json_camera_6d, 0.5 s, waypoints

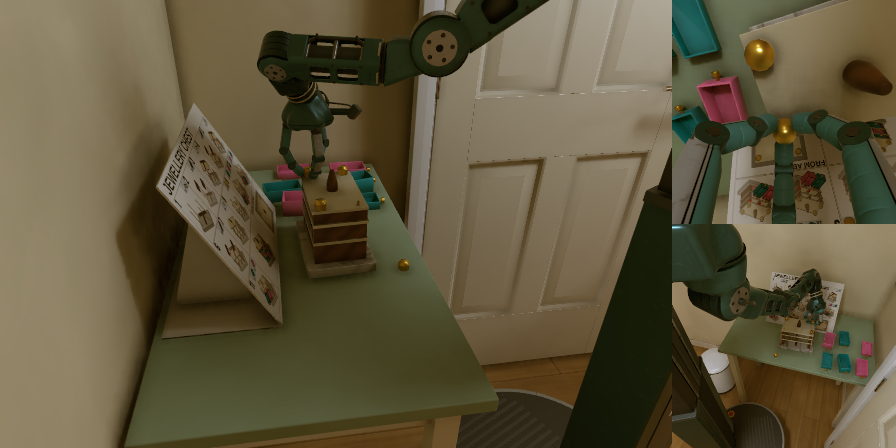R -54 -112 972, 1 87 50, -56 41 -71, 17, tips 0 -15 152, 14 8 152, -15 9 152. Base. Camera 1331, -1 -87 -49
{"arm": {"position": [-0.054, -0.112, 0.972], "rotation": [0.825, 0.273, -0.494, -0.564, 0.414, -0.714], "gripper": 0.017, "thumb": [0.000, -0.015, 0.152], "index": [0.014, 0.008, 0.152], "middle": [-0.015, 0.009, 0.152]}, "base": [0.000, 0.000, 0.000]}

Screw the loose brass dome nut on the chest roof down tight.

{"arm": {"position": [-0.056, -0.115, 0.972], "rotation": [0.955, -0.155, 0.254, 0.297, 0.463, -0.835], "gripper": 0.024, "thumb": [0.000, -0.018, 0.152], "index": [0.018, 0.011, 0.152], "middle": [-0.018, 0.010, 0.152]}, "base": [0.000, 0.000, 0.000]}
